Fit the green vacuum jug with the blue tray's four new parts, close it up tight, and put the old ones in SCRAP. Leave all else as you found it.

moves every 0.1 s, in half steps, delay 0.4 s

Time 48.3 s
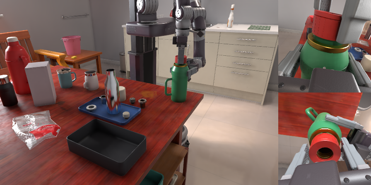C524 R554571507500600500530500595069e541449530 L551584504435499424424501565090e586520573

hold
hold
R500498504498450499500
R500498504498400499500
R501498503500380500500
R499498502500380500500
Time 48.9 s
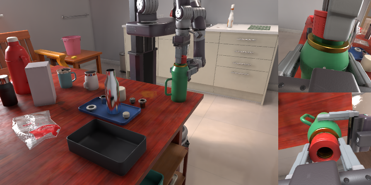C524 R554571507500600500555500583058e541449530 L551584504435500424424501565090e586520573

R499498502501380498500
R499498502501378498500
R501498503500378500500
R501498503500378500500
R501498503501378498500
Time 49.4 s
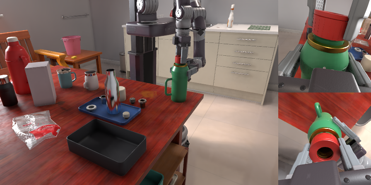C524 R554571507500600500468500595058e541449530 L551584504435500424424501565090e586520573

R499498502503378499500
R499498502502378501500
R500498504500378500500
R500498504500378500500
R501498503502378501500
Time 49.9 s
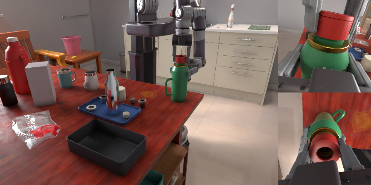C524 R554571507500600499401500513058e541449530 L551584504435500424424501565090e586520573

R499498502502378501500
R499498502502378501500
R500498504500378500500
R500498504500378500500
R500498504500378500500
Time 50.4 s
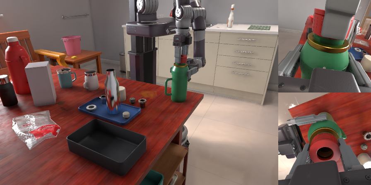C524 R554570507500600499445500416058e540449530 L551584504436499424424500564090e586520573

R499498502502380501500
R499498502500380500500
R499498502500378500500
R500498504500378500500
R501498503500384500500
